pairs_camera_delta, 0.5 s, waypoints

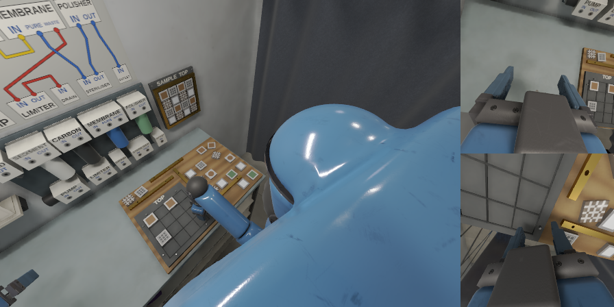R -115 258 761, 0 64 77, 24 -75 62, 56. L -562 354 426, -44 19 88, 68 -57 46, 94. Base. Camera 820, 0 -63 -77

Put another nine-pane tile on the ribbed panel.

R: position x=+69 y=-30 z=+31 rotation rx=+0.1 ry=+15.5 rz=+19.1 | base forward=+0 left=+0 turn_left=+0.0
